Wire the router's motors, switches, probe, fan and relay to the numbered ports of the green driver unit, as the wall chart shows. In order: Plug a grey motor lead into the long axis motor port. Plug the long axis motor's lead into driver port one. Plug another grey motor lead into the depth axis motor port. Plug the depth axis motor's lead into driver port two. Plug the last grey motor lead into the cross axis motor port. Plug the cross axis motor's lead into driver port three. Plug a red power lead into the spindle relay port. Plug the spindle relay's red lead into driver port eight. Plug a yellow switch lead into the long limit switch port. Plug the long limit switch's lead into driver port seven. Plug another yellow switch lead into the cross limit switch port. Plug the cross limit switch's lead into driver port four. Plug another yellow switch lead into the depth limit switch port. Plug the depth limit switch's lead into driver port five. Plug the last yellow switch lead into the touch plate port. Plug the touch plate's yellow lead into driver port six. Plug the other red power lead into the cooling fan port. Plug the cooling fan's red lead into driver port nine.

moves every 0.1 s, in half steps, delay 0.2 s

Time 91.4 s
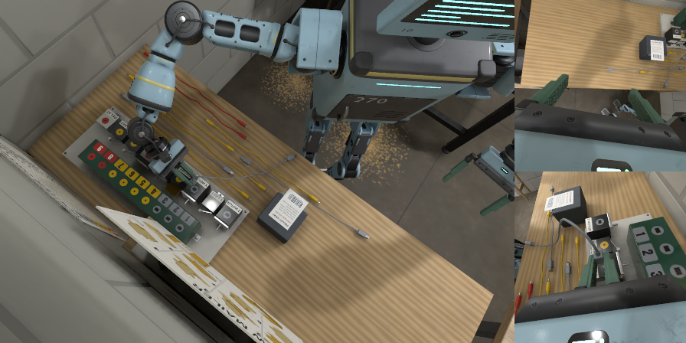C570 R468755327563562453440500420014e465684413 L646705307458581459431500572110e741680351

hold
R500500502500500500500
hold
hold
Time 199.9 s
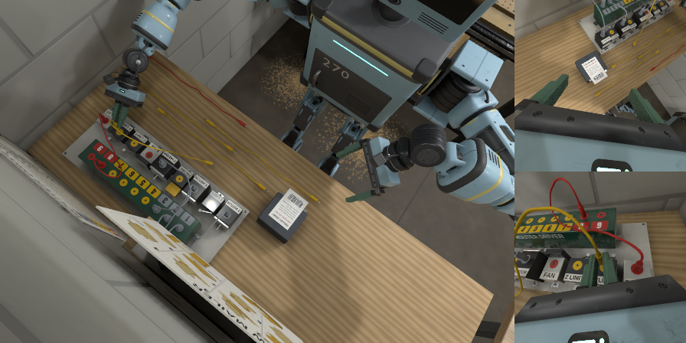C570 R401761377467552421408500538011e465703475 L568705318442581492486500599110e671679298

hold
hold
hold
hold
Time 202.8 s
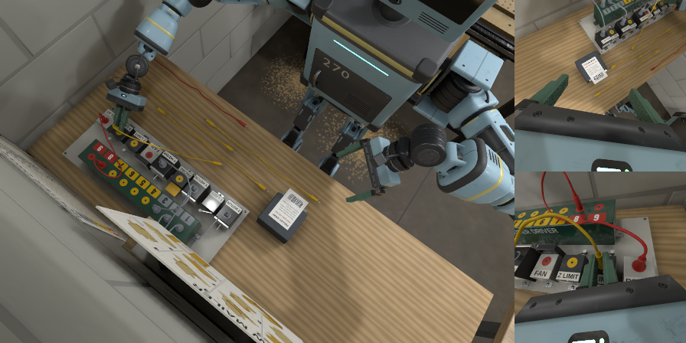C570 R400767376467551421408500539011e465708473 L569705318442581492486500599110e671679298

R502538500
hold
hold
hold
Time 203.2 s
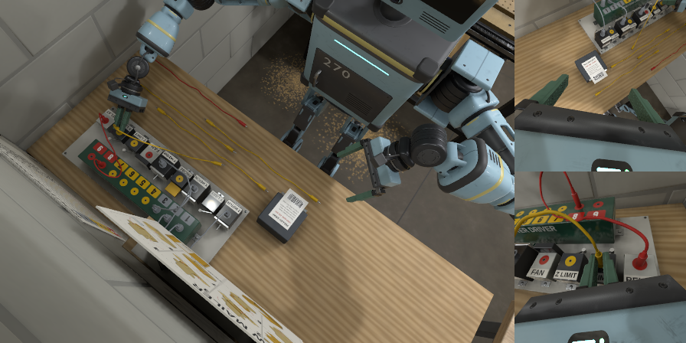C570 R400769377466550420408500539011e466711473 L569705318442581492486500599110e671679298

R501534496512498495500
R499538496516498492500
R500538498505498497500
R504538499491498504500e511538505
R504536499491498504500e510534502
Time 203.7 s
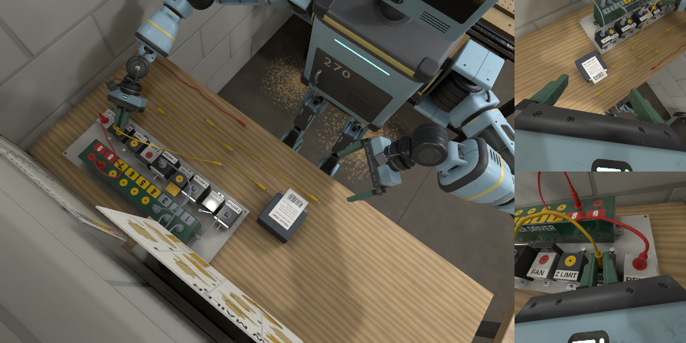C570 R400769377467552421408500539011e465709471 L569705318442581492486500599110e671679298

R502536499507498496500e496502489
R502534500516500492500
hold
hold
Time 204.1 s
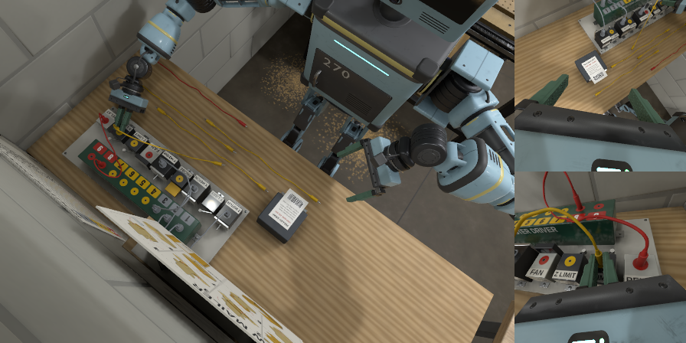C570 R400770377466546418408500539011e466713473 L569705318442581492486500599110e671680298

R502532500509498496500
hold
hold
hold
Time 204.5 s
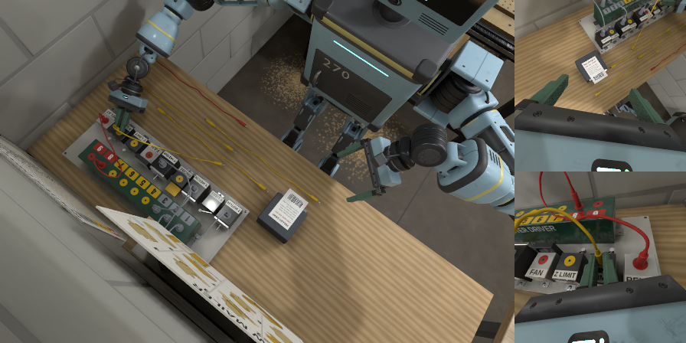C570 R400770377466549420408500539011e466711472 L569705318442581492486500599110e671680298

R502518500
R502506500507500496514
R502504500
hold
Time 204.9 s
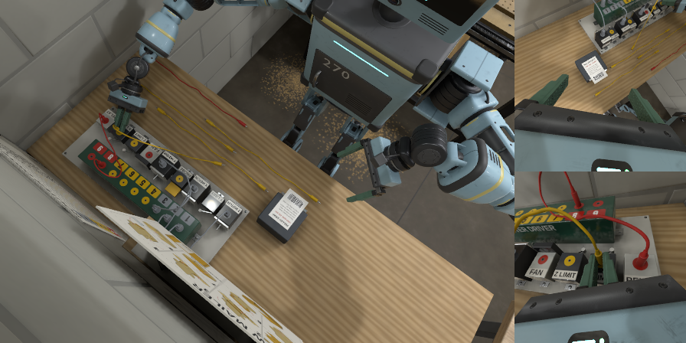C570 R400770376466550420408500539011e465710472 L569705318442581492486500599110e671680298

hold
R501498502
R504494509
R507486520
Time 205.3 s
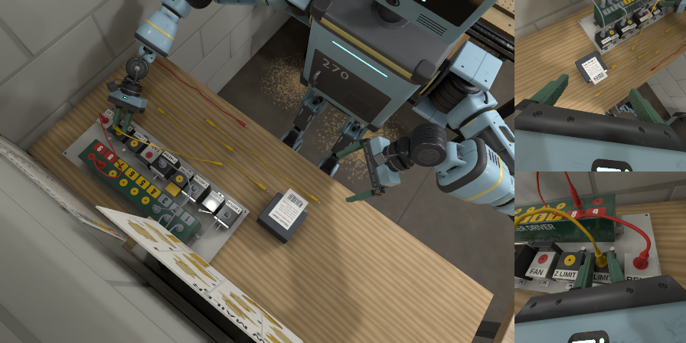C570 R400770376467552421408500539025e465708472 L568704318442581492486500599110e671680298

R514468536
R520448546
R520424546
R518404537
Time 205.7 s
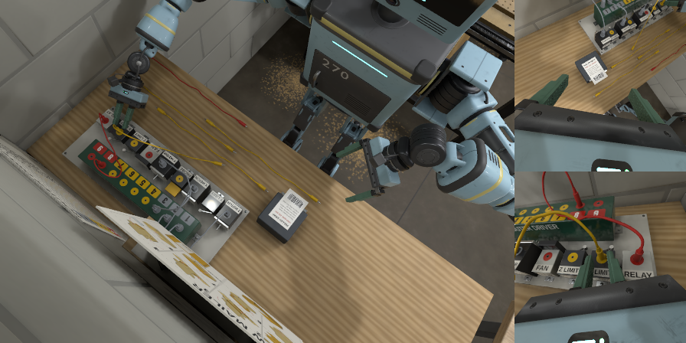C570 R401767379467552421408500539025e465704477 L568705318442581492486500599110e671680298

R512392528
R510388519
R518386512
R527388507
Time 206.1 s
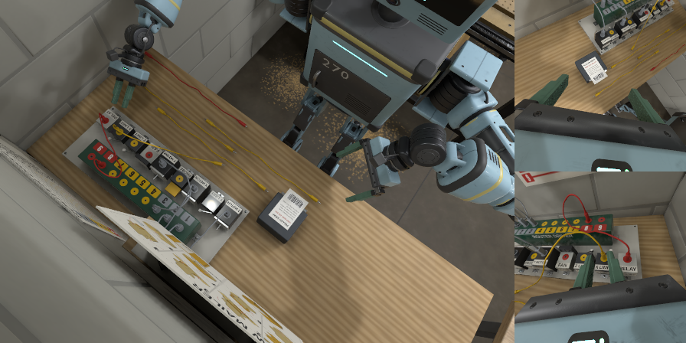C570 R405745389467552421408500539025e469693490 L568705318442581492486500599110e671680298

R544394498
R557406493
R553428492
R541450493
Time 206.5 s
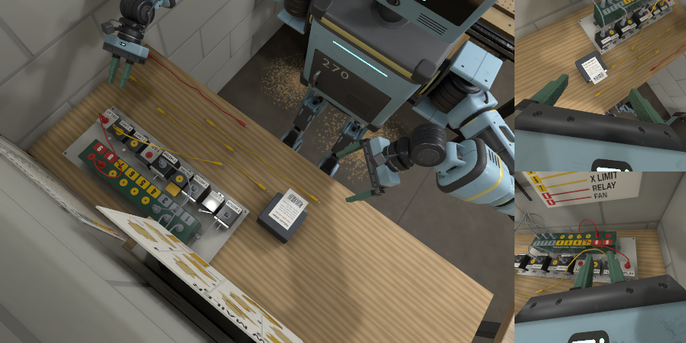C570 R412720391467552421408500539025e474690498 L568705318442581492486500599110e671680298

R521476497
R507492498
hold
hold
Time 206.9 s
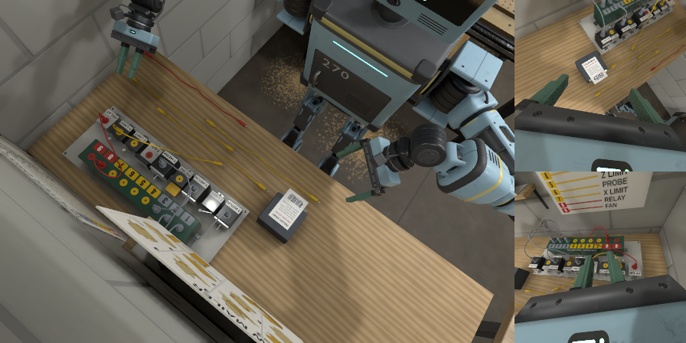C570 R421708390467552422408500539025e476689501 L568705318442581492486500599110e671680298

hold
R517512488502504492500
R535526475508512483500
R554538464515518473500
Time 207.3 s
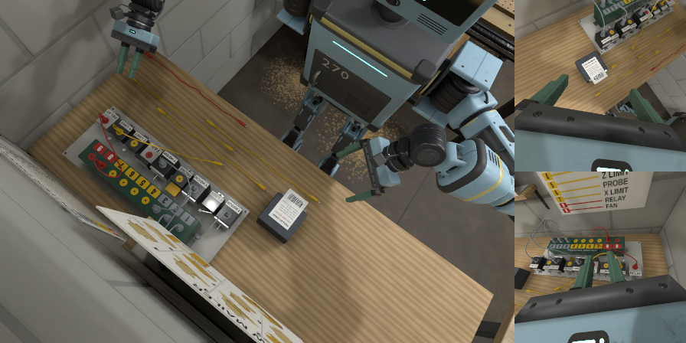C570 R421708390467553422408501539025e476689501 L568705318442581492486500599110e671680298

R566544458517524463500
R568546457520528460500
R567544459520530458500e466492434
R565542460521530454500
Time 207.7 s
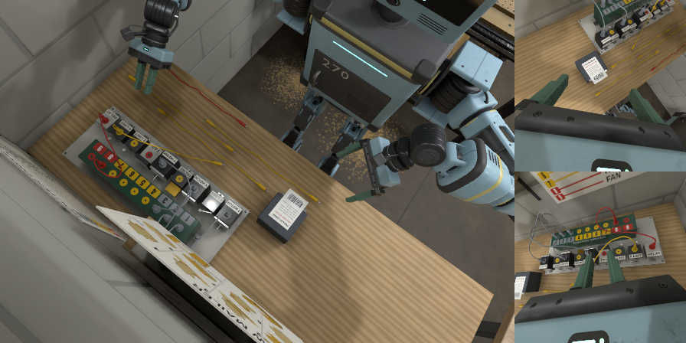C570 R434717382470568433417516553025e471689494 L568705318442581492486500599110e671680298

R562538463523530454500
R564542466523530454500
R562540465521530456500
R562538465521530456500
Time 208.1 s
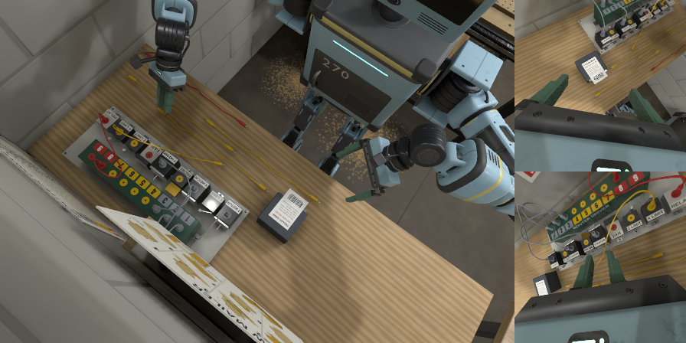C570 R448726373484586451439530574025e465687479 L568705318442581492486500599110e671679298

R562538465523530456500
R562538465523530454500
R562540465521530454500
R562542465521530456500
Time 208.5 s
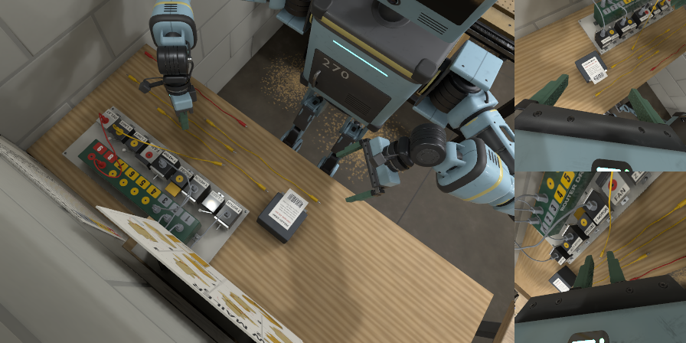C570 R462735365506595468470532590025e461688462 L568705318442581492486500599110e671679298

R560546465521528456500e502518441
R557554468521528456500
R550564471520530458500
R538580478520528458500
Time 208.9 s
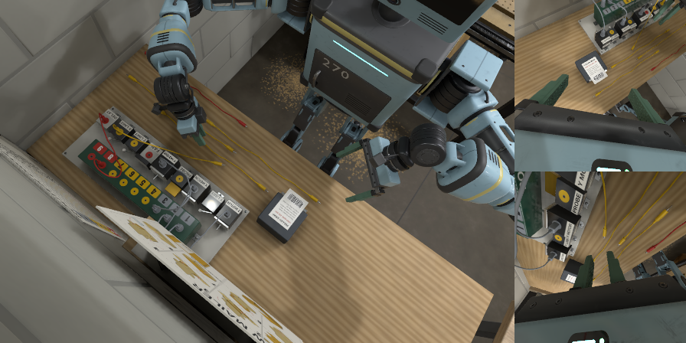C570 R476744358533592479500522598025e461692448 L568705318442581492486500599110e671679298

R524586487518526461500
R514578495511520472500
R506560499506512485500
R501532502503504495500
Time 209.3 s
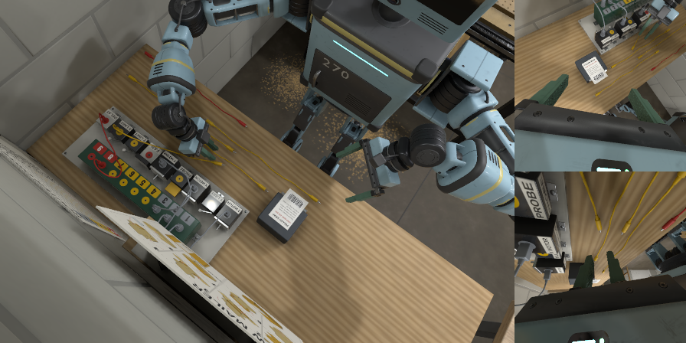C570 R483762353556581483525503597025e463702439 L568705318442581492486500599110e671679298

R500512500
hold
R500500500500500500500
R500500502
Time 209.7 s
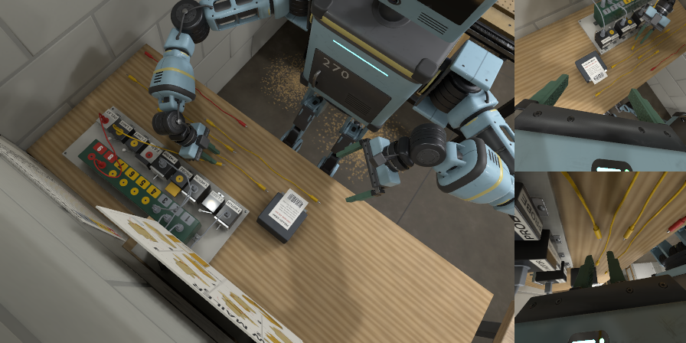C570 R483768353559579483528500596025e464707437 L568705318442581492486500599110e671679298

hold
hold
hold
R504538501500496500500
R510572502500494500500
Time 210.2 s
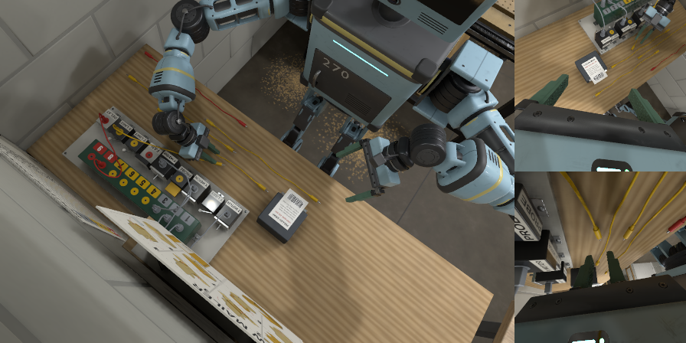C570 R483768354559579483528500596025e464707437 L568705318442581492486500599110e671679298

R510572502500494500500
R502548499
R500530500
R500518500
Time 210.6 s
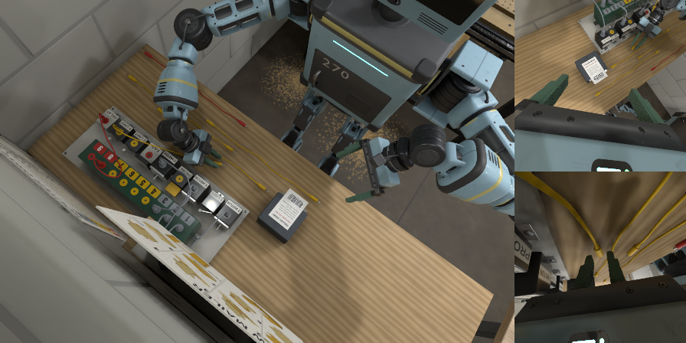C570 R485781354560579485524500597025e466712435 L568705318442581492486500599110e671679298

hold
R500510500500500500475
hold
hold
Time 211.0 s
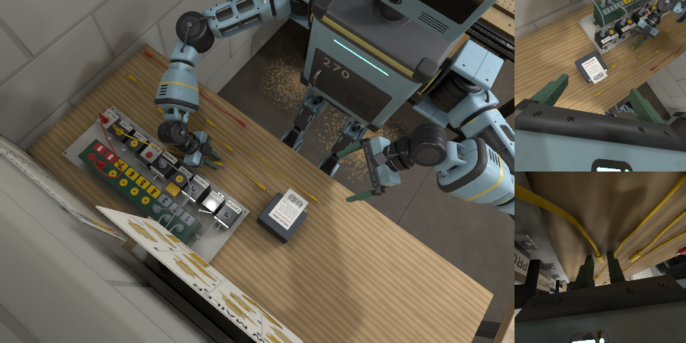C570 R485783354560579485524500597025e467714433 L569705318442581492486500599110e671679298

hold
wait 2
R500494500
R500472500499502504500
R493434496495500511500
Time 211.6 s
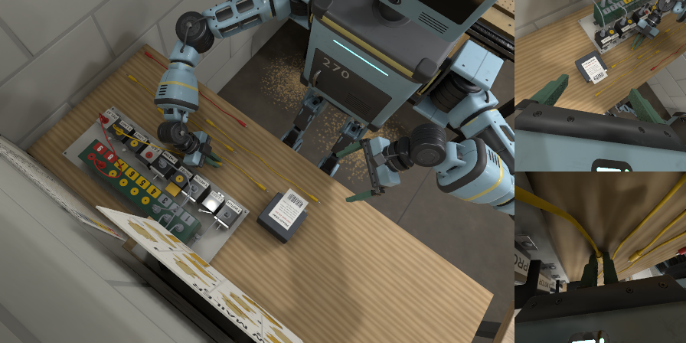C570 R485783354560578485524500597011e467714433 L568705318442581492486500599110e671679298

R481406495491496520500
R465398494487492530500
R449402488483490537500e484434523
R438406485482486543500e490436518
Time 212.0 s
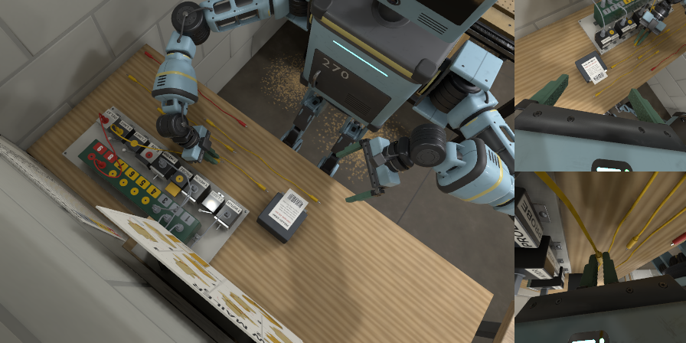C570 R483770353553583482523506597011e464707438 L568705318442581492486500599110e671679298

R433410486481484545500
R430414485481484545500
R430422485483482545500
R426422482483480545500
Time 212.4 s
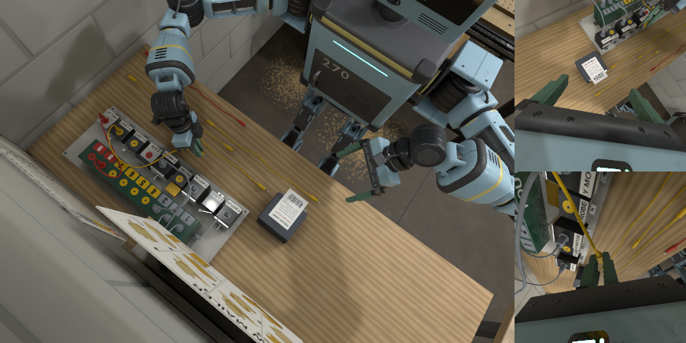C570 R470749350527592473508525596011e461693442 L568704318442581492486500599110e671679298

R422426481485478546500
R418432480486478548500
R414436480486478548500
R408444480489476547500
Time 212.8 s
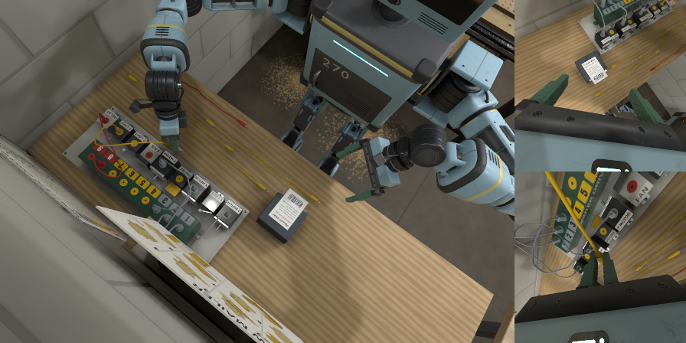C570 R454732347500593464483536592011e461686444 L568705318442581492486500599110e671679298

R404452479491474547500e500484498
R399464476493474548500e501488494
R395476475493474546500
R393496476494474544500
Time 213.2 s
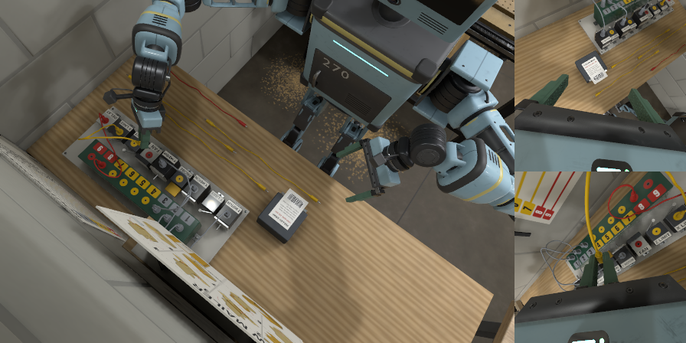C570 R434719342475585453454532583011e461682444 L568705318442581492486500599110e671679298

R398526478496474542500
R422562481498476541500
R449592488497478536500
R475610494498482526500
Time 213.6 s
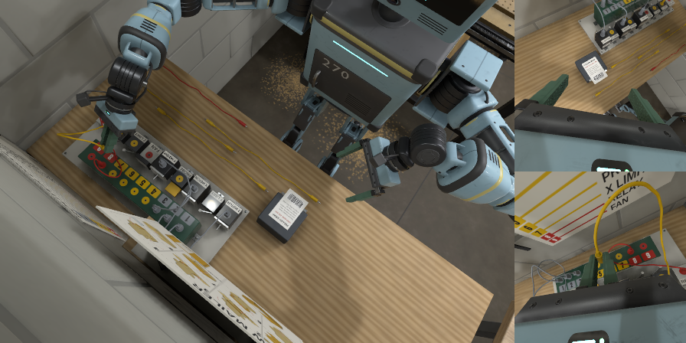C570 R411718337459572443431516570011e461684440 L568705318442581492486500599110e671680298

R490614498498490516500
R498596500e504538491
R502572500e504524491
R502546500500500500500
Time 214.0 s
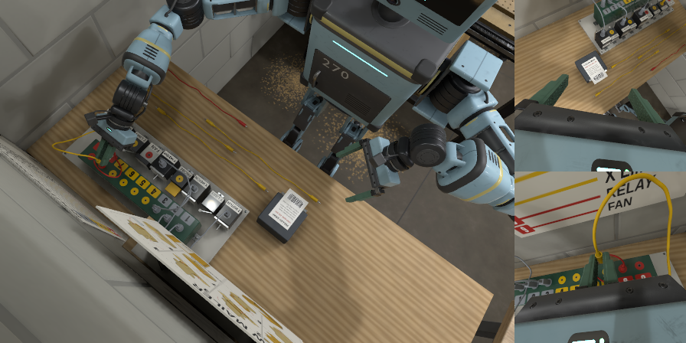C570 R403740335452562437421501561011e462695439 L568705318442581492486500599110e671680298

R502532500
R500514500
hold
hold
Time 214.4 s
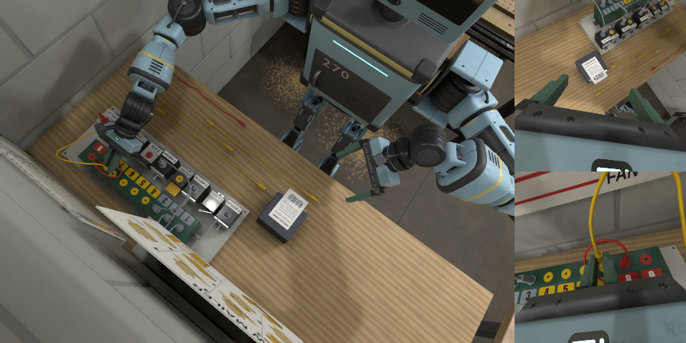C570 R403751335452561437420500561011e462700438 L568705318442581492486500599110e671679298

hold
hold
R501508502500500502500
R503514503498500501500
R503516503
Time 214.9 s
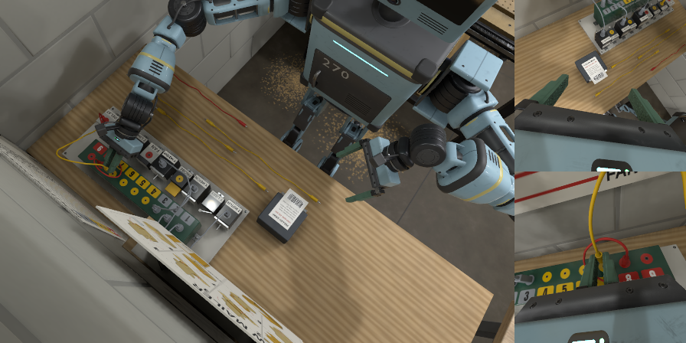C570 R403752335452561437421500561011e462700438 L568705318442581492486500599110e671679298

R501512502
R500510500
R498512500
R500514500
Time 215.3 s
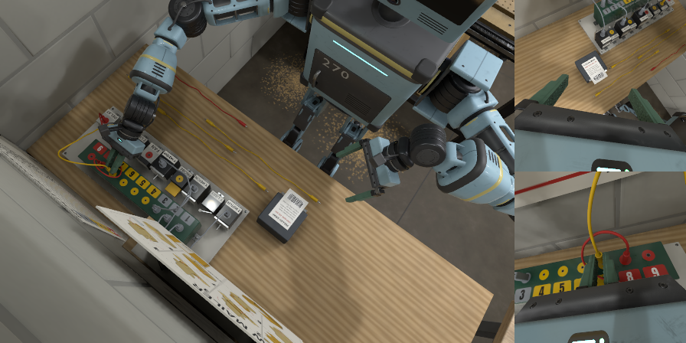C570 R404755336452560436421500561011e463702438 L568705318442581492486500599110e671679298

R500516500
hold
R502510499500500500500
hold
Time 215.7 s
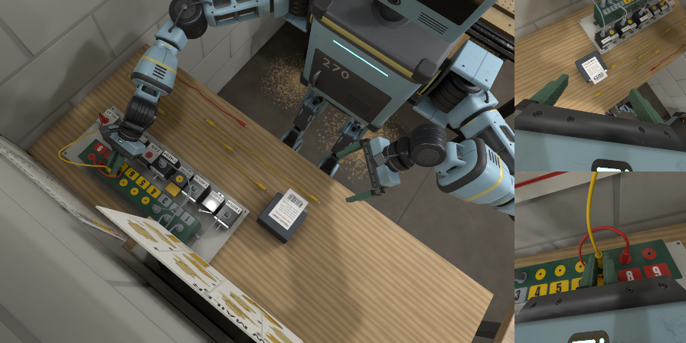C570 R404757336451560436421500561011e463703438 L568705318442581492486500599110e671679298

hold
hold
R500512500
R500520500
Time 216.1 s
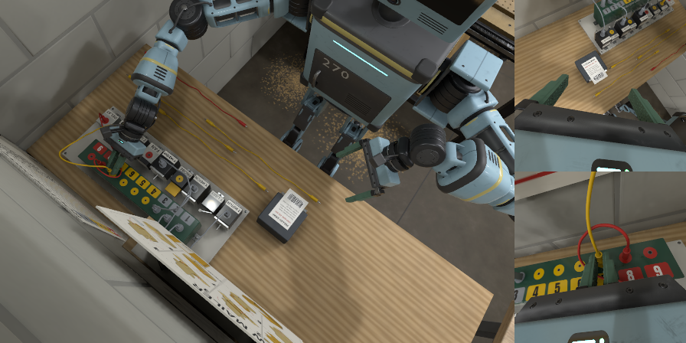C570 R404758336451560436421500561011e463704438 L568705318442581492486500599110e671679298

R500528500
R500536500
R500536500
hold
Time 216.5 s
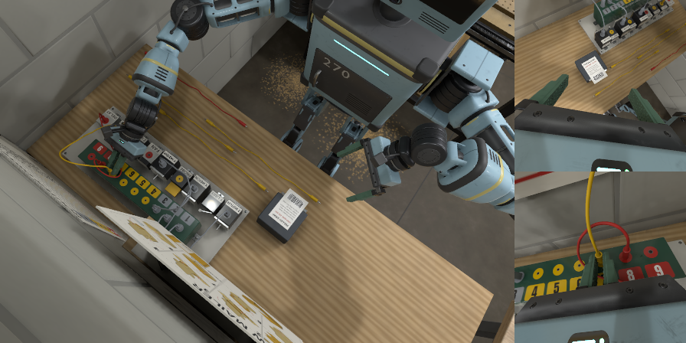C570 R404759336451558435421501561011e463704438 L569705318442581492486500599110e671679298

hold
hold
R502514500
R502504500505500497514
R502502500505500497500
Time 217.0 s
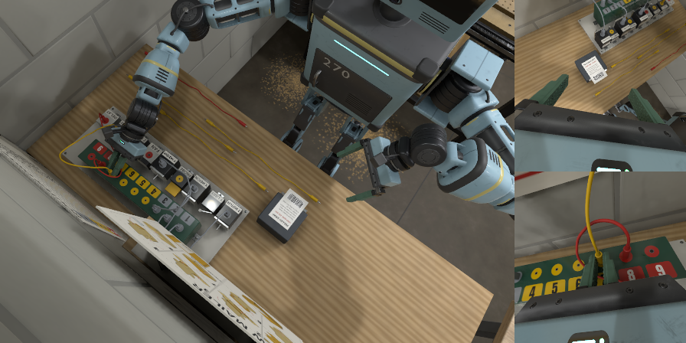C570 R404759336450558435421501561011e463705437 L569705318442581492486500599110e671680298

hold
hold
R502498500 L500500500502498499460
R506492508 L493500504508490494460
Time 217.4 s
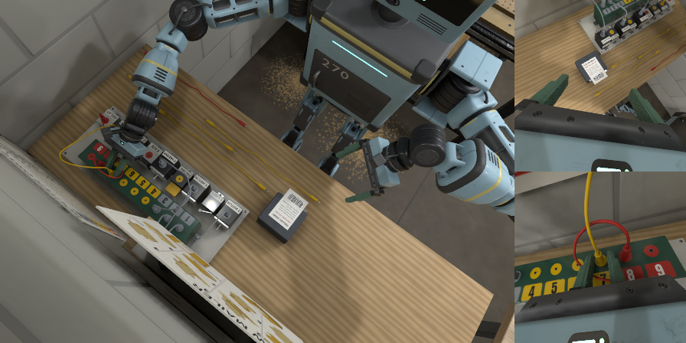C570 R404760336451560436421500561025e463705438 L568705318442581492486500599110e671680298

R514484518 L484498508515478487460
R523470532500502498500 L478500513523466483460
R532454545499506494500e489470561 L479502518526458477460
R534436545500514482500 L481506518523454475500
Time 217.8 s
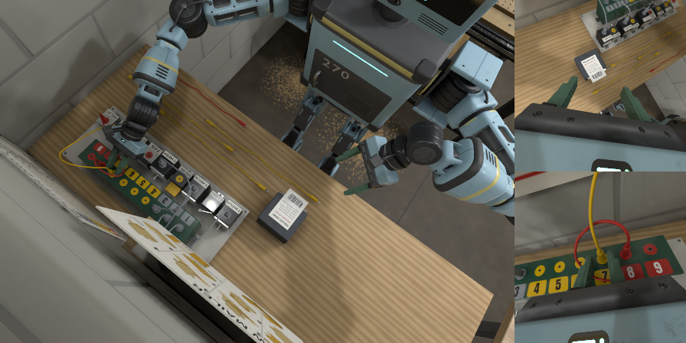C570 R405757338451560436421500561025e463704441 L567704319446584492478495597071e666678297

R530426540502524467500 L485514519519450474500
R524420528502530459500 L490524516514448475500
R521424524502534457540 L492534515508448477500e437476505
R531434526502534455540 L497544514501446478500
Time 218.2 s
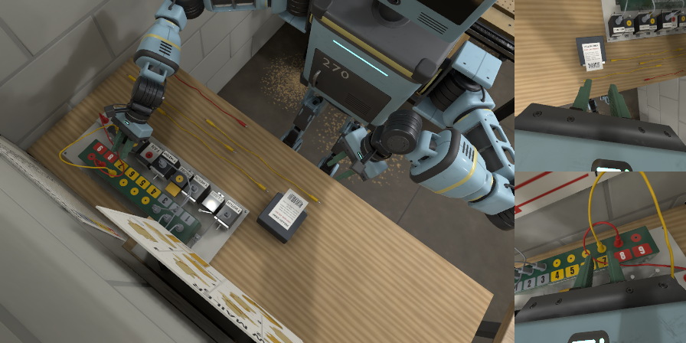C570 R412744347453566442428510569025e461696452 L563706323465593492445486582031e650672295

R545446533502534455540 L501554513497446479500
R552458539504534456540 L504568511492446482500
R556464540502534455540 L506578508485446484500
R558470541503536453532 L510590502480446487500
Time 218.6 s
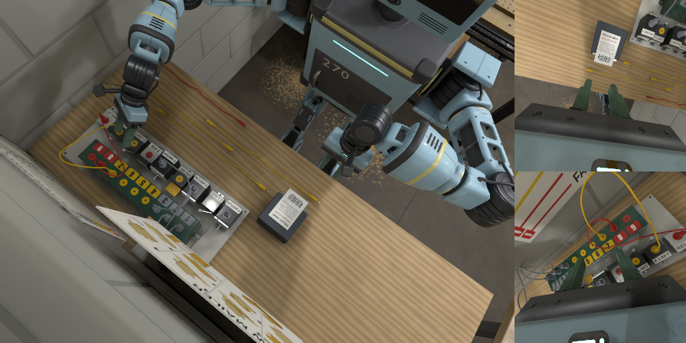C570 R418731352462579452450527582057e460689453 L562713326484598486418495557031e636668296

R560474541503536453500 L510600500475448492500
R562474542503534453500e503484523 L511608496472450497500e436536511
R562474542503534453500 L512610493467452500500
R562474540503536453500 L513614489464456504500
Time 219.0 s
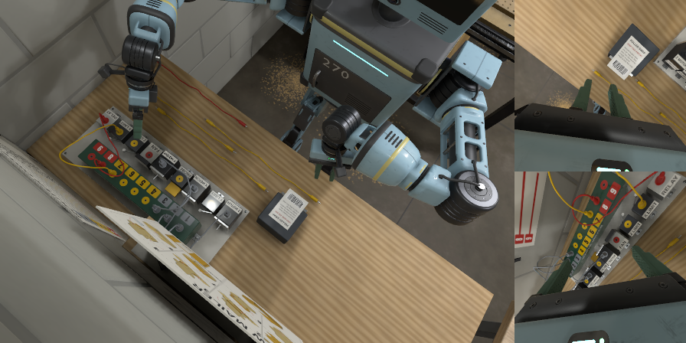C570 R432722362482591462489537592110e461686457 L564735327506595469402511514031e621673298

R564472540501536455500 L509610488463460508500e432544527
R566472541501534455500 L507588487469468511500e442530527
R566470542503534453500 L504560491477478511500e462530520
R570472543503534453500 L503532497488490505500
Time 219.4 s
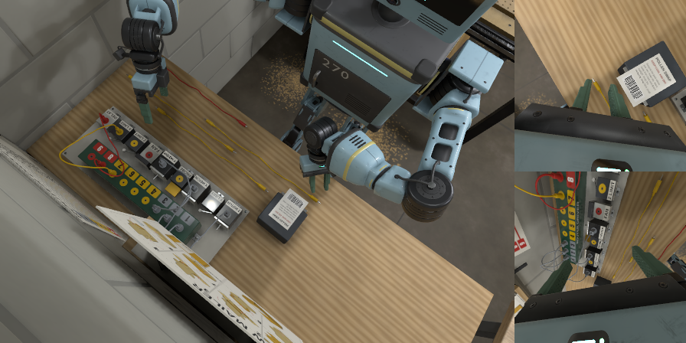C570 R445716371504594465525533591110e461684464 L566760325518584449403508477031e607683303

R572468542501534455500 L500510498
R575468547502532455500
R575466547502530457500 L500500500500500500500
R564470540502524466500
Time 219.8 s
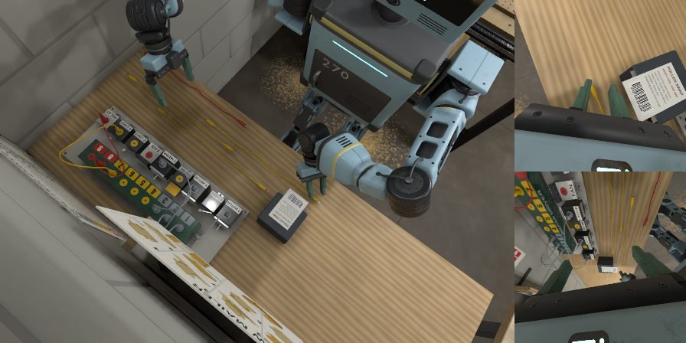C570 R460710381525589462556519580110e463684474 L567768323520579442406500467031e601688305

R548478530502516476500
R525488514499508487500
R507496504 L500500500
R500500500500500498500
